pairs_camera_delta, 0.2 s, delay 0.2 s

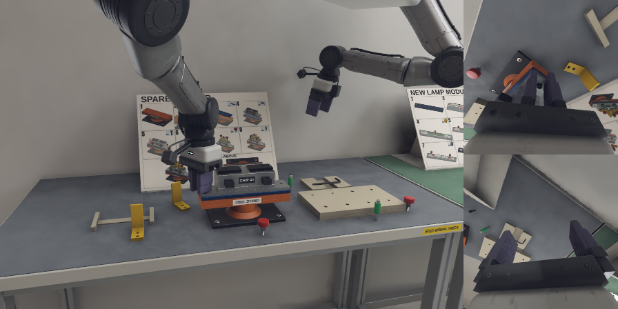R 290 -151 1162, -18 90 40, 58 -23 78, 94. L -73 74 818, 0 96 28, -71 -20 68, 16. Base. Camera 392, 0 -96 -28

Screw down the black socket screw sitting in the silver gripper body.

R: position x=+0 y=+0 z=+0 | L: position x=+11 y=+1 z=-3 rotation rx=+0.1 ry=-51.3 rz=-15.1 grip=-16 | base forward=+0 left=+0 turn_left=+0.0
